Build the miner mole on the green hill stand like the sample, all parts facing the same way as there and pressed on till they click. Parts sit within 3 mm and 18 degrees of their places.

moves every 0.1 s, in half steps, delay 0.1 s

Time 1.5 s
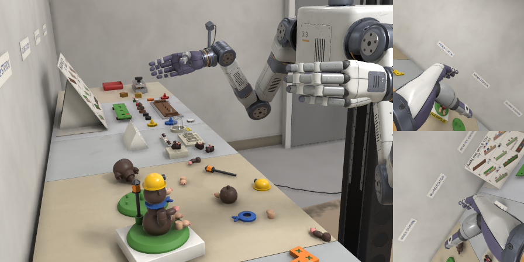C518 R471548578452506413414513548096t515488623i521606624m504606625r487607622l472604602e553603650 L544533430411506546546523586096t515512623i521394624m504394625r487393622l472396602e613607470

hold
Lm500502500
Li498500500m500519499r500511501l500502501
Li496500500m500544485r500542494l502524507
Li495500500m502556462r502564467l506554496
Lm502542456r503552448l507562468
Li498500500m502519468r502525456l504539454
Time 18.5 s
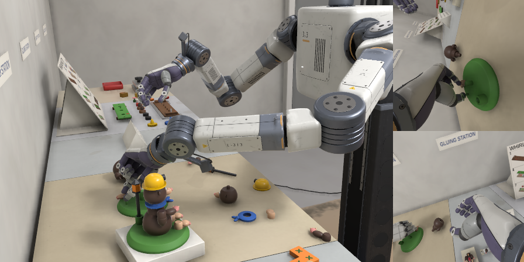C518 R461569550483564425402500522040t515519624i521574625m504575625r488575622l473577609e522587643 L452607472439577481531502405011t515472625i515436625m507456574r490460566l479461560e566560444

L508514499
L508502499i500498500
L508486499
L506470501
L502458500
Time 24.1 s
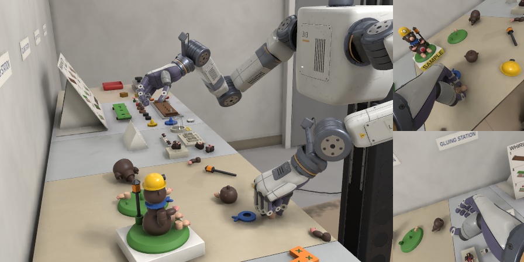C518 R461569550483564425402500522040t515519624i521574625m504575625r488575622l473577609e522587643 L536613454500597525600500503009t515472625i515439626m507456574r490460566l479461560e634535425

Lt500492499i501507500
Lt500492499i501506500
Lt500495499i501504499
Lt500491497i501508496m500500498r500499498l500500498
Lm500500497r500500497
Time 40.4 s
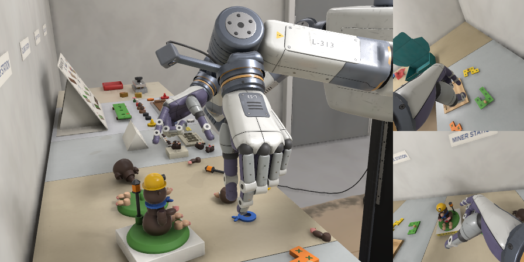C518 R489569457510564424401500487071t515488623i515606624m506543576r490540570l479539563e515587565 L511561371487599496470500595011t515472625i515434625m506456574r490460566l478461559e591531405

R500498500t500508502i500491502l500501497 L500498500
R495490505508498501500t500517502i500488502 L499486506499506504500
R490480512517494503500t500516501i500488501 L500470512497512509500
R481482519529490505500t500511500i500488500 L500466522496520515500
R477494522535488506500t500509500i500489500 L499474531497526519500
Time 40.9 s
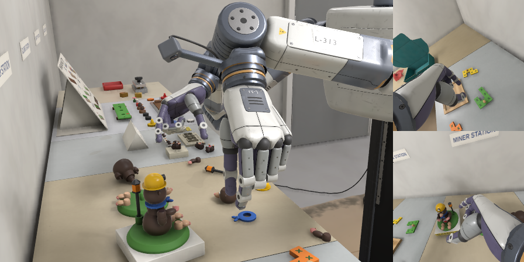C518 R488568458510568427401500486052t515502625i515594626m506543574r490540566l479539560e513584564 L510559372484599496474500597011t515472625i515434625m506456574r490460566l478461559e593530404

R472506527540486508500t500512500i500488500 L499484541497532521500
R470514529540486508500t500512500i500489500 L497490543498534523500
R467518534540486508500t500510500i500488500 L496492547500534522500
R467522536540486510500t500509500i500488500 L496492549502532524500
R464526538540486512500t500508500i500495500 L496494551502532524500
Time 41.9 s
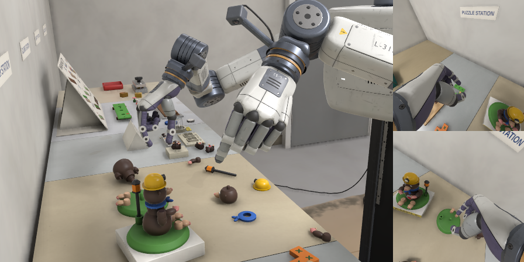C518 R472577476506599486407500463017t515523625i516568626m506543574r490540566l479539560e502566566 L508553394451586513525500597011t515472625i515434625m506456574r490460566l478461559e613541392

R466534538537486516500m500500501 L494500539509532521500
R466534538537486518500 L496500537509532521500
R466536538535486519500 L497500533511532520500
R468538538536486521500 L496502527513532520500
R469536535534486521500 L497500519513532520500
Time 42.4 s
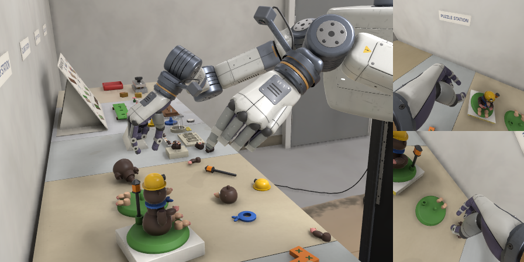C518 R463586487491598517412500453016t515525625i515569626m506544575r490540566l479539560e501563569 L506552405443575534551500586011t515472625i515434625m506456574r490460566l478461559e621548390

R471536535534486521500 L498502511513532518500
R473536533534486521500 L499502504510522513500
R477538530534486523500
R478536526532486523500
R481536523532486523500e501500506
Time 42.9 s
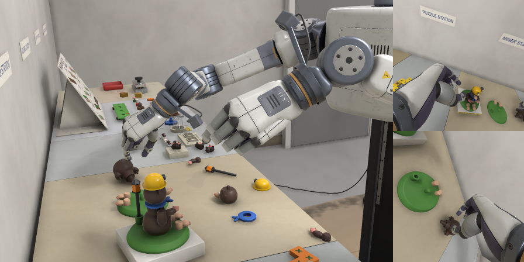C518 R456593495473588539418500443016t515525625i515569626m506544575r490540566l479539560e501563572 L505552409443564552567500574011t515472625i515434625m506456574r490460566l478461559e626552389

R487534518528488522500e501502504
R492534513523490519500e502506502
R495524507512494512500e502506500
R498512502505498505500
hold
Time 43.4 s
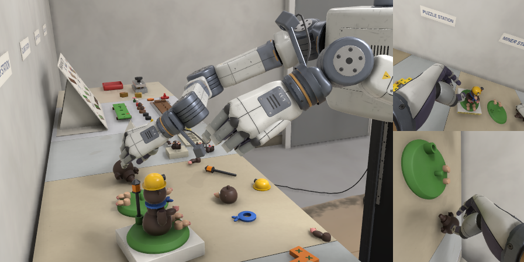C518 R452601500454570555424500435016t515525625i515569626m506544575r490540566l479539560e502564572 L505552408443564552567500574011t515472625i515434625m506456574r490460566l478461559e626553389

hold
hold
R500514498
R500530498
R500542498
R500542500
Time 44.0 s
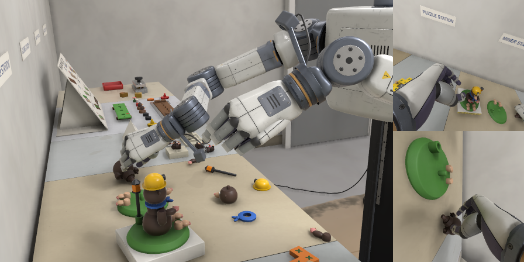C518 R451604500453569555424500435016t515525625i515569626m506544575r490540566l479539560e502565572 L505552409443564552567500574011t515472625i515434625m506456574r490460566l478461559e626553389

R498536500
R500530500
R500522498
R500518498
hold
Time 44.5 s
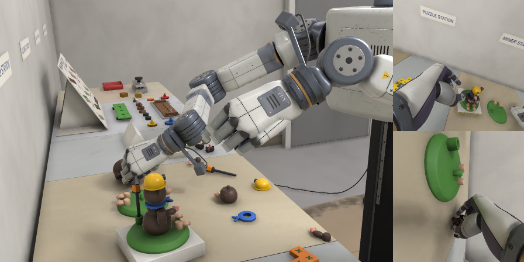C518 R451613500453569555424500435016t515525625i515569626m506544575r490540566l479539560e503568571 L505552409443564552567500574011t515472625i515434625m506456574r490460566l478461559e626553389

hold
hold
Rt500507500i500494500
hold
Rt501507500i501493500
Rt501506500i501493500
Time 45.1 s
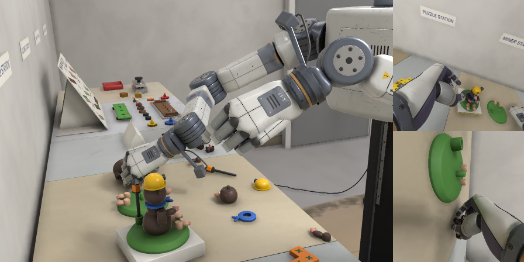C518 R451614500453569555424500435010t514529625i515565626m506543575r490540566l479539560e504569571 L505552409443564552567500574011t515472625i515434625m506456574r490460566l478461559e626553389

Rt501506500i501493500
Rt500506499i501493499
Rt500502499i501496499
Rt500506498i501492497m500500499l500500499
Rt501510497i502488496m500500497r500500497l500500497
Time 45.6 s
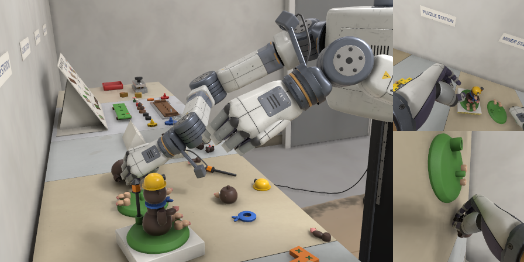C518 R451614500453569555424500435002t515535625i516560626m506543575r490540566l479539560e504569571 L505552409443564552567500574011t515472625i515434625m506456574r490460566l478461559e626553389

Rt502513496i502486495
Rt502509497i502491497m500500497r500500497
Rt501506498i501494498m500500497r500500497l500500498
R500496502493500495500m500500497l500500498
R499486504481500485500t501507498i501493498m500500497r500500497l500500498
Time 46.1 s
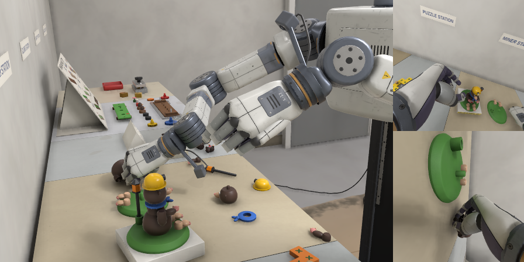C518 R451614500453569555424500435001t515535624i516558626m506544571r490540562l479539556e504569571 L505552409443564552567500574011t515472625i515434625m506456574r490460566l478461559e626553389

R495476505472500476500t501506498i501494498m500500497r499501498l500501498
R493472505469500473500
R495474505469500473500
R495476507470500475500t501506499r500501500
R493476507468500475500e503474542 L500500500
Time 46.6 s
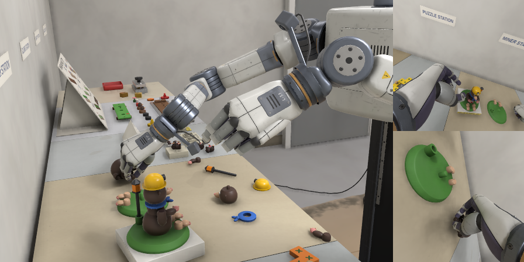C518 R451610501467586539424500435001t515535624i516558626m506544567r490541559l478540554e504565579 L505552409443564552567500574011t515472625i515434625m506456574r490460566l478461559e626553389

R493476509467500473500
R491476510467500473500
R493480509469500473500
R491480510470500475500
R491482510469500473500
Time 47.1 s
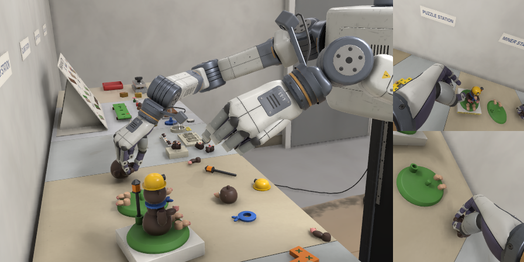C518 R450605502486598517424500435001t515535625i516558626m506544567r490541559l478540554e505560588 L505552409443564552567500574011t515472625i515434625m506456574r490460566l478461559e626552389

R490482512467500473500
R492484511467500473500
R490486512468500475500
R490488512470500475500
R488490512469500473500
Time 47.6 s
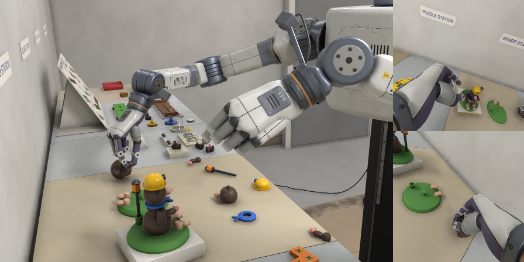C518 R449601503510599488424500435001t515535625i516558626m506544567r490541559l478540554e507558595 L505552409443564552567500574011t515472625i515434625m506456574r490460566l478461559e626552389

R490490512469500473500
R490492512469500473500
R490494514467500473500
R490498514467500473500
R490500512470500475500
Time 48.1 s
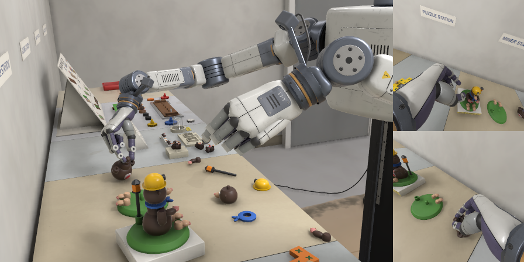C518 R447598505530589466424500435001t515535625i516558626m506544567r490541559l478540554e509560596 L505552409443564552567500574011t515472625i515434625m506456574r490460566l478461559e626552389

R488500512470500475500
R486502516469500473500t502507498
R483504521469500473500
R478508526472500476500
R478508526477500481500
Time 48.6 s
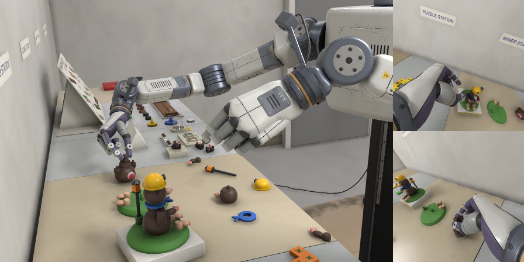C518 R444598508549566443424500435001t515535625i516558626m506544567r490541559l478540554e510567592 L505552409443564552567500574011t515472625i515434625m506456574r490460566l478461559e626552389

R481510521484500486500
R488506512
R495504507497500496500t501508498i501492498m500500499
R500496502t501509497i501491497m500500498r500501499l500501499
R500488500t501510497i501490497m500500497r500501498l500501498
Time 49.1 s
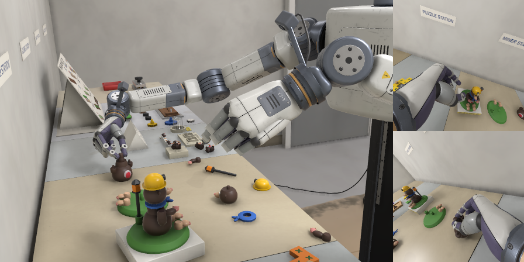C518 R441599512555553435424500435001t516535625i516559626m506544567r490541559l478540554e508569587 L505552409443564552567500574011t515472625i515434625m506456574r490460566l478461559e626552389

R500478500t502511496i502489496
R500474500t502512496i502488496m500501498r500501498e496484513
R500472500l500500499
R500472500m500501499
R500476500t501512496r500500499
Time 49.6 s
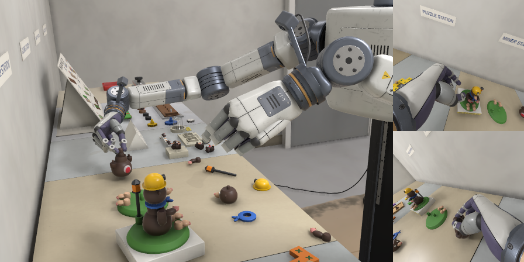C518 R441594513555553435424500435001t516535624i516558626m507545564r490543557l478541552e508567589 L505552409443564552567500574011t515472625i515434625m506456574r490460566l478461559e626553389

hold
hold
hold
R503492495500512500500
R509484490500524500500
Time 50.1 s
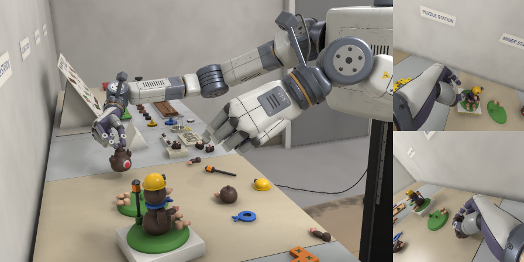C518 R441591512555553435424500435001t515536624i516558626m507545563r490543556l478541551e508566589 L505552409443564552567500574011t515472625i515434625m506456574r490460566l478461559e626553389

R514482488500534500500
R516486485498538500500
R515492481498540498500
R517494479498542498500
R517494477500542500500
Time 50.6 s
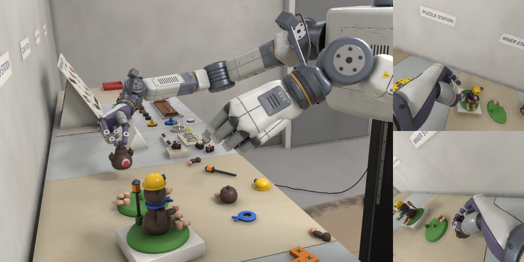C518 R443588509537552423410500457001t515536624i516558626m507545563r490543556l478541551e515564603 L505552409443564552567500574011t515472625i515434625m506456574r490460566l478461559e626553389

R519494479500542500500
R517494481498536500500
R517494481496528499500
R513496482498522498500
R515496477498526498500
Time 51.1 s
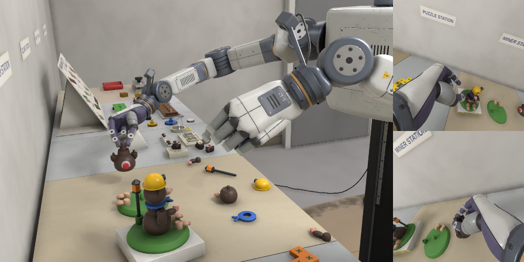C518 R446588503512552415401500486001t515536624i516558626m507545563r490543556l478541551e516553611 L505552409443564552567500574011t515472625i515434625m506456574r490460566l478461559e626553389

R516496475498532500500
R518494473498538500500e526600473
R516492473498542502500e527610457
R516494473498544500500e525604443
R518494471498544502500e519592432
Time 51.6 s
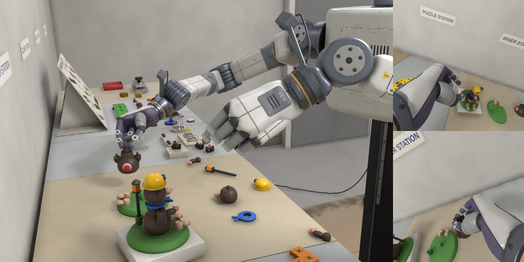C518 R450586497489551415401501513001t515536624i516558626m507545563r490543556l478541551e520569607 L505552409443564552567500574011t515472625i515434625m506456574r490460566l478461559e626553389

R519496469498542500500e513584421
R521498466498542500500e512578413
R521498464498542500500e509566405
R523496464500542502500
R521496464500542502500
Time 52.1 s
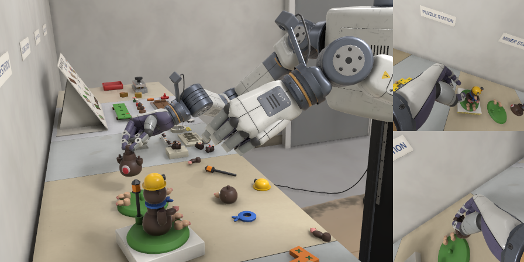C518 R453585490459549423412501547001t515536624i516558626m507545563r490543556l478541551e524589589 L505552409443564552567500574011t515472625i515434625m506456574r490460566l478461559e626553389

R521498464500540500500
R519500465498540500500
R519498467498542502500
R519498467500542502500e508512397
R519500469500542502500e506502402
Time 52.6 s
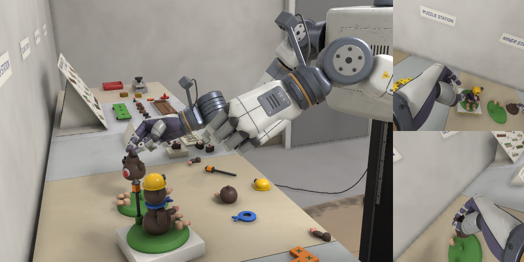C518 R457585483435548441433501574001t515536624i516558626m507545563r490543556l478541551e527598563 L505552409443564552567500574011t515472625i515434625m506456574r490460566l478461559e626553389

R517500469500542502500e513500403
R516502471498542500500e528504396
R514502471498540500500e532500398
R514504471500540500500e525490405
R512506474500542502500e514478415
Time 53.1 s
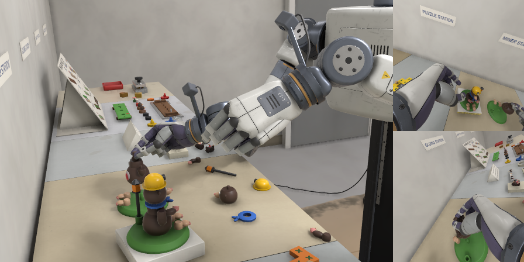C518 R460585477419547464459501591001t515536624i516558626m507545563r490543556l478541551e532599539 L505552409443564552567500574011t515472625i515434625m506456574r490460566l478461559e626553389

R511508478500542502500
R509512480500538502500
R508518485500532500500
R504518489500522500500
hold
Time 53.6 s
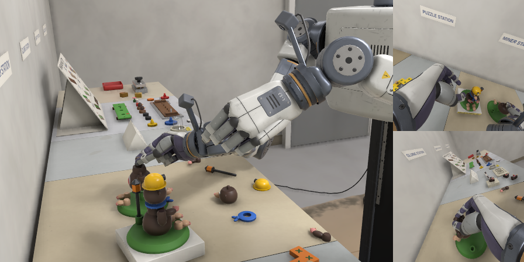C518 R462588472411546495494500600001t515536624i516558626m507545563r490543556l478541551e535593521 L505552409443564552567500574011t515472625i515434625m506456574r490460566l478461559e626552389

hold
hold
R502500502500500500500
R502500500
R502502498500502500500
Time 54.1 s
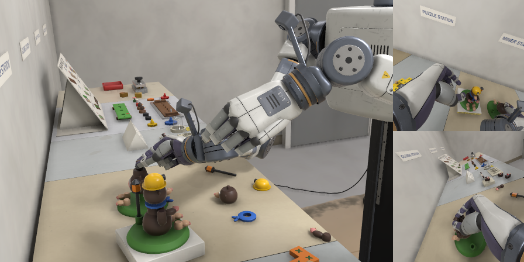C518 R463589472411546499499500600001t515536624i516558626m507545563r490543556l478541551e535592518 L505552409443564552567500574011t515472625i515434625m506456574r490460566l478461559e626553389

R499502496500504500500
R500506498
R500510500
R500516500e499504506
R500518500e495502507
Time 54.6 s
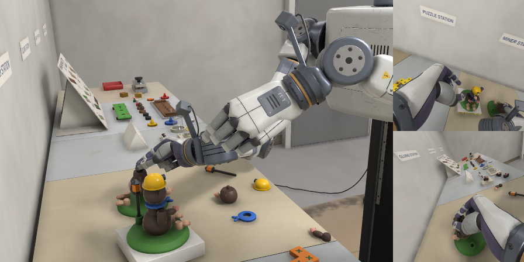C518 R463590472411546501501500600001t515536624i516558626m507545563r490543556l478541551e536592517 L505552409443564552567500574011t515472625i515434625m506456574r490460566l478461559e626553389

R500518500e497502507
R502516500
R502514500
R502510500
R500506500
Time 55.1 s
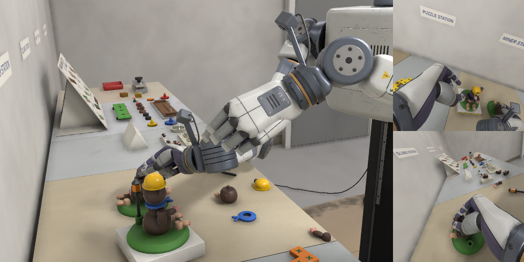C518 R463594472411546501501500600001t515536624i516558626m507545563r490543556l478541551e536593518 L505552409443564552567500574011t515472625i515434625m506456574r490460566l478461559e626553389

Rt502509498i502490497
Rt501503499i501496499
Rt500499500i500501500
Rt499497500i499503500
Rt500495500i499505500
Rt500492500i499508499m500500503r500499504l501499503
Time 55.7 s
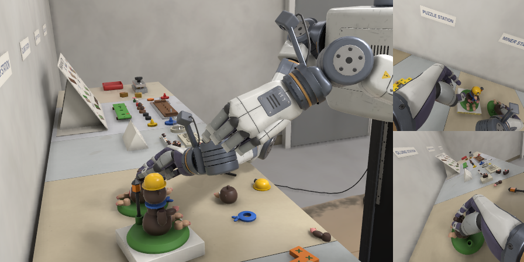C518 R463595472411546500501500600004t515534624i516560626m507545563r490543556l478541551e536593518 L505552409443564552567500574011t515472625i515434625m506456574r490460566l478461559e626553389

Rt500494500i500506500m500499506l500499503
Rt500497500i500503500m500499504r500497504l501498504
R500498500m500499506r500499505l500499504
R500488500500498500500m500499505r500499505l500500503
R502474498500496500500m500500505l500500503
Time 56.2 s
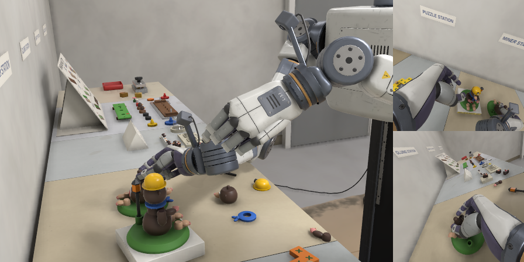C518 R463595472411546500501500600013t515527624i515567626m507544570r490540562l478539556e536593518 L505552409443564552567500574011t515472625i515434625m506456574r490460566l478461559e626553389

R501468494500484500500
R503472491500474500500m500500502r500500502e512520522
R504484489500470500500l501500501e518526523
R506494485500476500500e515518518
R504498487500486502500
